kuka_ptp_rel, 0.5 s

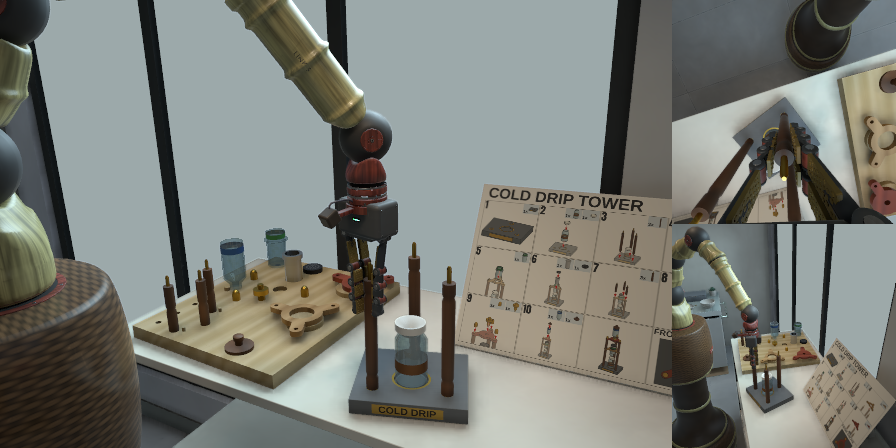R joints 32 21 32 91 0 36 -32, 510 -298 994, 0 0 -100, 0 100 0, 20. Torso joints 342. Base. Camera -122 -916 1403, 64 71 -29, 73 -68 -4

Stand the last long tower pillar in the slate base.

PTP_REL {A1 0.09, A2 -0.25, A3 0.02, A4 0.25, A5 0.13, A6 0.06, A7 -0.21}
GRIP(35.8)
